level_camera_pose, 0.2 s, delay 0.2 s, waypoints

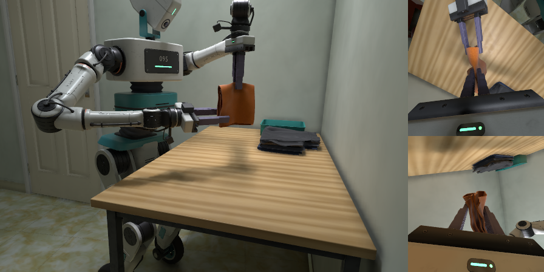R 70 142 976, 92 0 40, -37 -38 85, 46. L 122 37 999, 0 100 0, -40 0 92, 8. Base. Camera 1120, 0 22 98, 100 -2 0
R517536494592500540463462585046 L531509500500600500460500592008 B500500500

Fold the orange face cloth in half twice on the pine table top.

R518536495592500540464459584039 L530509500500600500460500592004
